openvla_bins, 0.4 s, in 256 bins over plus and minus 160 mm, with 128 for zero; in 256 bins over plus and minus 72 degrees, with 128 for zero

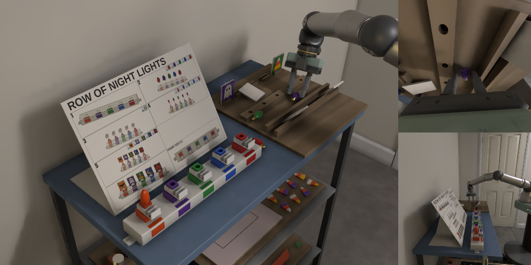R 318 -132 1503, -21 95 25, 87 30 -40, 34. Base. Camera 1703, 0 -80 -61

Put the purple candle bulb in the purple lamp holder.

128 133 130 128 128 128 78 128 128 128
